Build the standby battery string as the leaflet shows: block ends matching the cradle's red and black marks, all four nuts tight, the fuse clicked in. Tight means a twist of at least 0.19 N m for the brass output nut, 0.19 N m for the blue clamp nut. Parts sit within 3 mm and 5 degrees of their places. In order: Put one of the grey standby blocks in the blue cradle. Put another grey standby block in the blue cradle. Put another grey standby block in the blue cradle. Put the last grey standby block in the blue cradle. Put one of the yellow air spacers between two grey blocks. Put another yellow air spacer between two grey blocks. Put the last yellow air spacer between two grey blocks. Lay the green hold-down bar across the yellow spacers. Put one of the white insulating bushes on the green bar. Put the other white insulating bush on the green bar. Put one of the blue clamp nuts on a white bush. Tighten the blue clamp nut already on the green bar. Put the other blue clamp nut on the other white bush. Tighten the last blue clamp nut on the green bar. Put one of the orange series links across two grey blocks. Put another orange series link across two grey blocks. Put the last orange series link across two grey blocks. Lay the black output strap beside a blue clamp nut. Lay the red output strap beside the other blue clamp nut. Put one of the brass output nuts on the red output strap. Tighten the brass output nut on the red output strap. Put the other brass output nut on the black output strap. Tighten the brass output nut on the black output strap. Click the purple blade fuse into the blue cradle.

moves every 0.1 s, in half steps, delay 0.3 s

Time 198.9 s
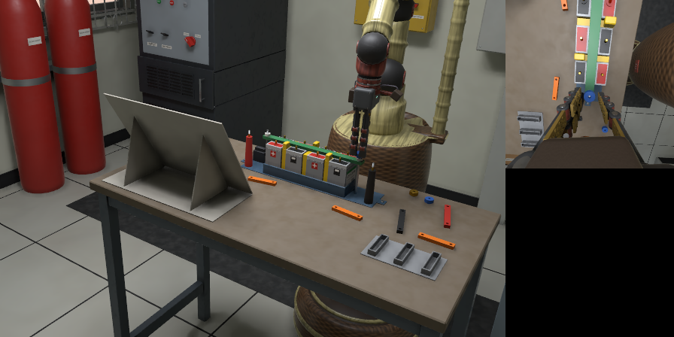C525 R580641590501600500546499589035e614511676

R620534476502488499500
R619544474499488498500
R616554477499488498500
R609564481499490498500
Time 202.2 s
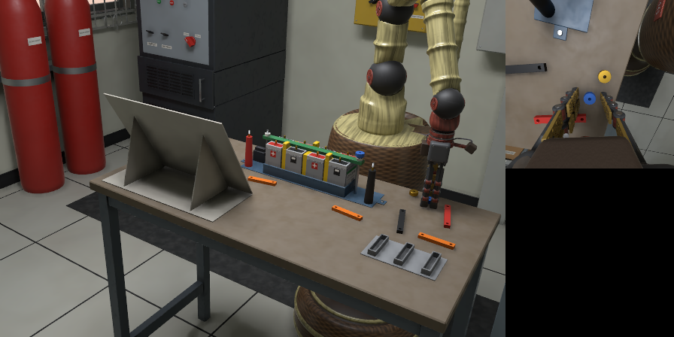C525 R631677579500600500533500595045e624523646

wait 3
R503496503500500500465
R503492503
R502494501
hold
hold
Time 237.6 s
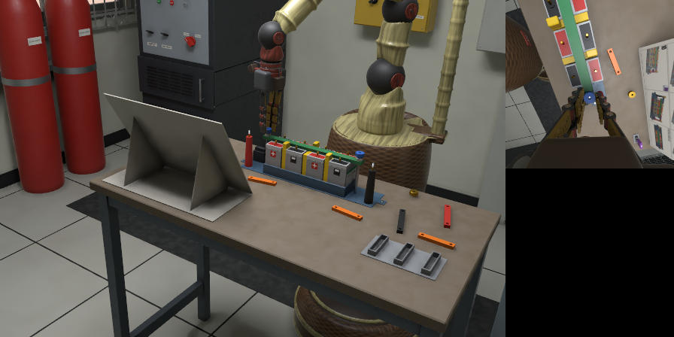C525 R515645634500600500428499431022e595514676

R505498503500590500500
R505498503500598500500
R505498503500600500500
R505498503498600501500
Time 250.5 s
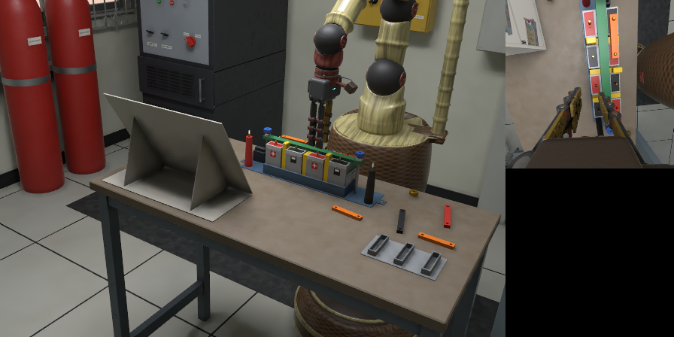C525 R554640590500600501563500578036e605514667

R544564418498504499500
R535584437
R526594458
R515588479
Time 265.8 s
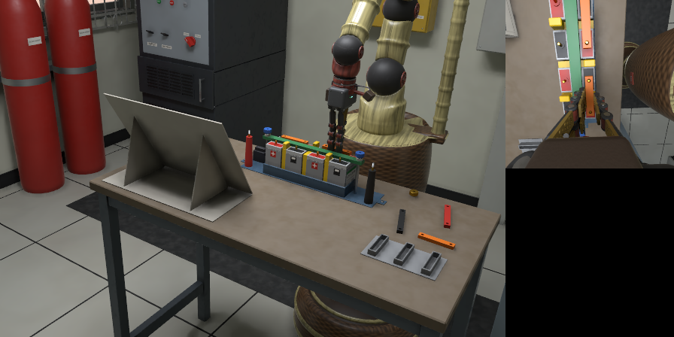C525 R566649607500600500556500583015e613512679

R505506505
R505508505
hold
hold
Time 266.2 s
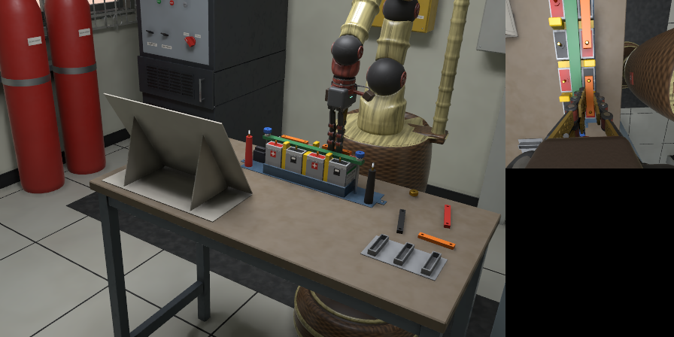C525 R566649607501600500556500583015e613513679

hold
R503508503
R502506501
hold
R504506501
R506506500
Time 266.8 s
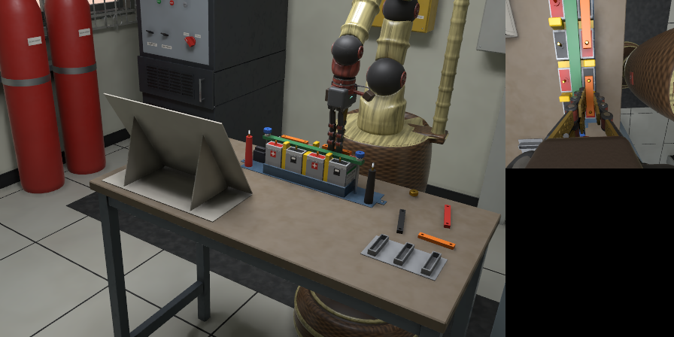C525 R566649607501600500556499583015e612513679

R507506504
R508506506
R506506509
R504504507
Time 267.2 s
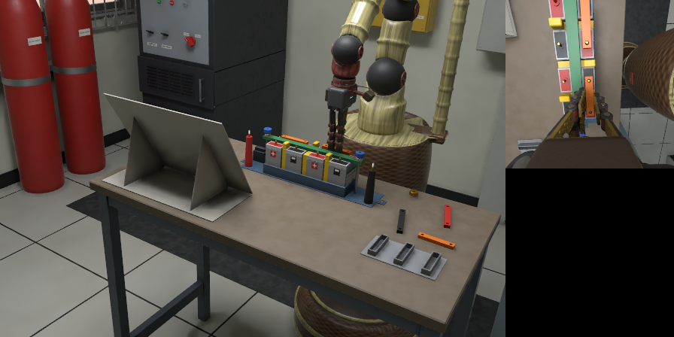C525 R566649607500600501556499583015e613513679

R500506508
R499506504
R498506501
R500506500
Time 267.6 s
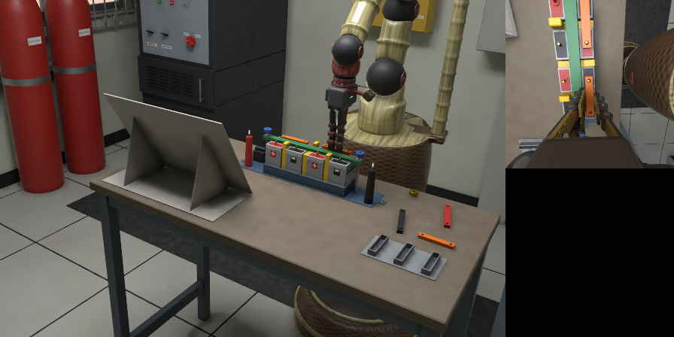C525 R566649607500600500556499583015e613512679

R502506501
R505506503
hold
hold
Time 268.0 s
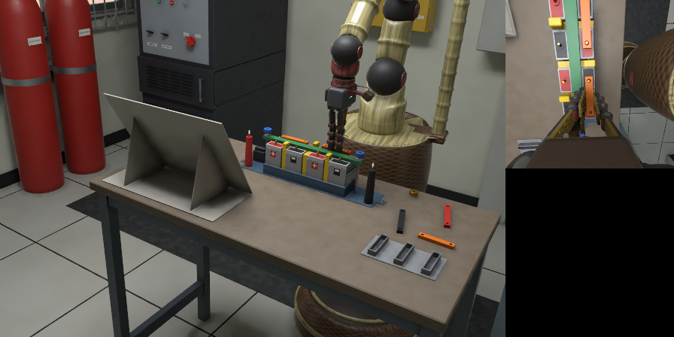C525 R566649607501600501556499583015e612513678

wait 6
R505506503
R504506501
R502506501
R503506503
hold
R504504505
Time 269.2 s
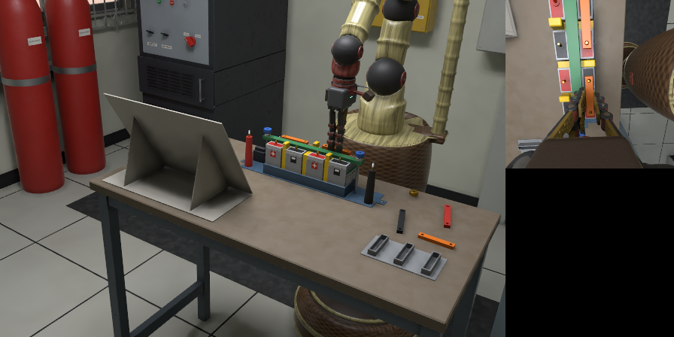C525 R566649607501600501556499583015e612513679

hold
R505506505
R507506504
hold
hold
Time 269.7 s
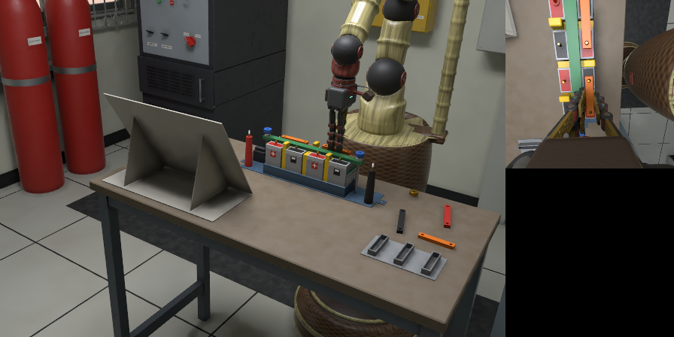C525 R566649607501600501556499583015e613513679

R509506502
R508506500
R506506500
R502506501
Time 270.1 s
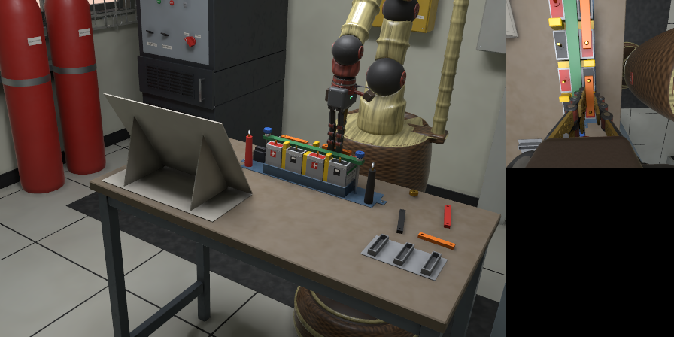C525 R566649607500600501556500583015e613512679

R502506499
R500506500
R498506501
R497506503
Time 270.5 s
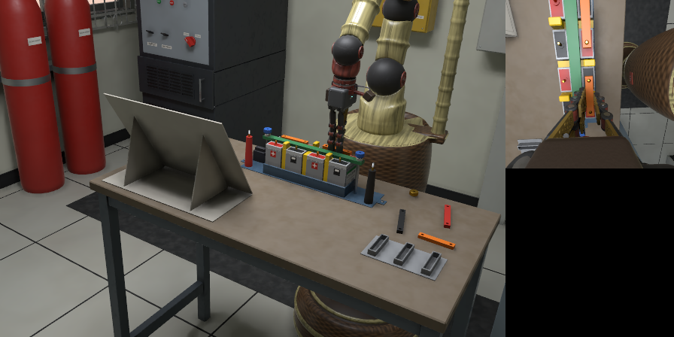C525 R566649607501600501556499583015e612513678

R497506503
R497504505
R498504507
R498506509
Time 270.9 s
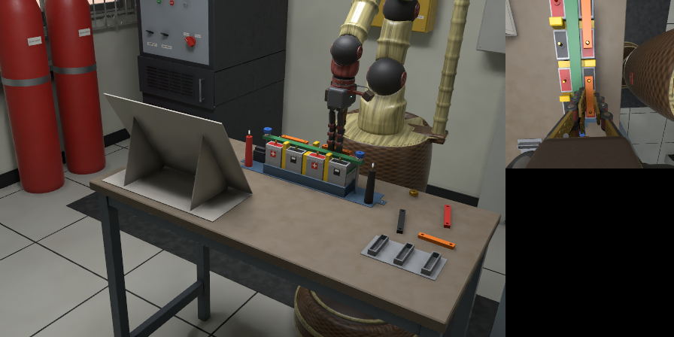C525 R566649607501600501556499583015e612513678

R499506511
R501506512
R503506512
R505506509
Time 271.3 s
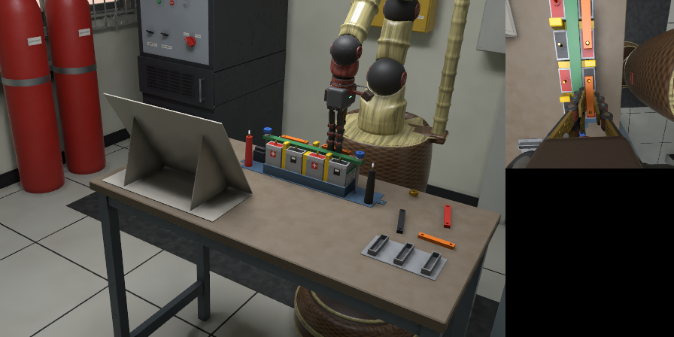C525 R565649607501600500556499583015e612513679

R508506506
R507506504504500501500
R507506502
R506506500502502499500
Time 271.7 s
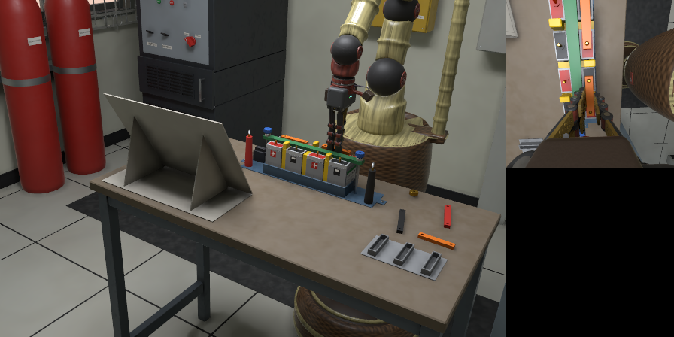C525 R566649607500600500557500582015e613512679

R506506500502504499500
R504506501
hold
R506506500
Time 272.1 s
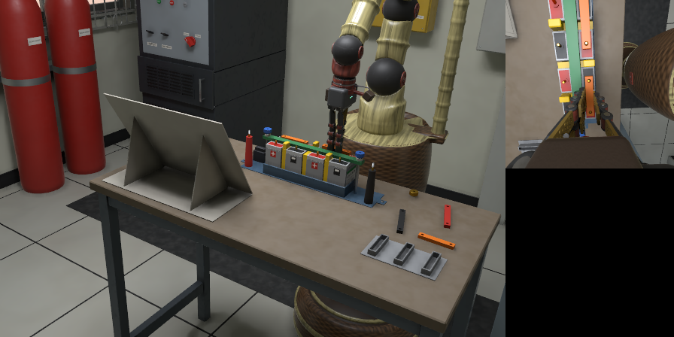C525 R566649607500600501557499582015e613513679

R508506500
hold
R508506500
R510506499
hold
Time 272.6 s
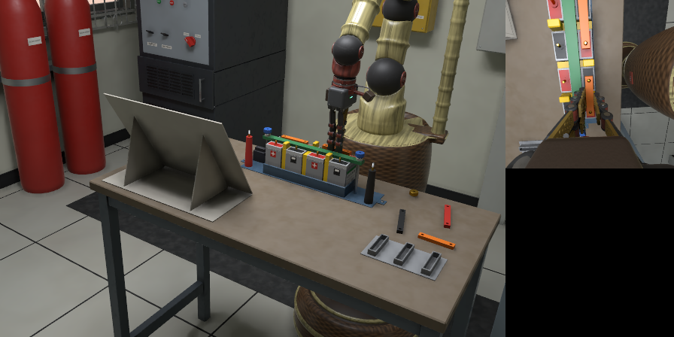C525 R566649607500600501558499581015e613513679

R510504497
R504500501500500500500
hold
hold
